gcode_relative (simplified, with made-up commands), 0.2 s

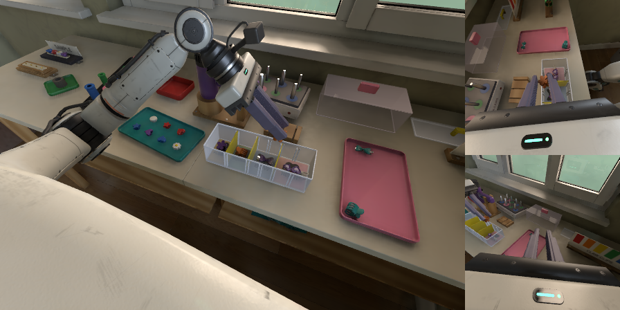R 465 -273 229, 78 45 -42, 50 -87 0, 18. L 482 74 106, 13 -68 -72, -98 -18 -1, 27. Base. Head 25 52. Camera 138 33 424, 56 27 -78, 43 -90 0

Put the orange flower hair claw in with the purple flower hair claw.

T2 G91 G1 X-19.4 Y45.6 Z-0.6 A2.7 B0.7 C-1.8 S21.2
